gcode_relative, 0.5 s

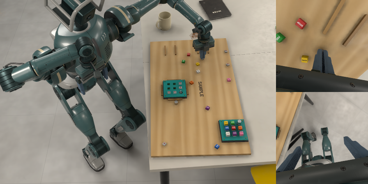R 322 -144 373, 0 0 -100, 0 -100 0, 110. L 313 564 38, 0 0 -100, 43 90 0, 3. Base. Camera 1239 -591 1450, -53 38 -76, 66 75 -8

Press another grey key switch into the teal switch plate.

T2 G91 G1 X1.7 Y-20.4 Z30.2 A0.1 B0.0 C-1.5 S0.2
